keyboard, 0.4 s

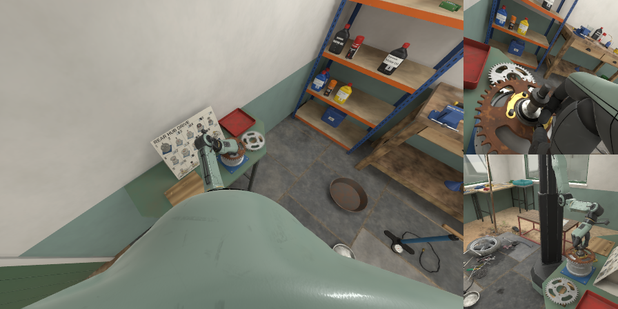R -14 831 538, 2 99 15, 95 -7 29, 1, tips 22 41 129, 24 69 131, 8 54 76, -13 51 68. Base. Head -3 58. Camera 973, 0 85 53, 100 0 0

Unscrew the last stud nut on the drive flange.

> a2 r3 e24 j1 z4 thumb 0 -7 2 index 0 6 2 middle 0 0 1 ring 0 0 1
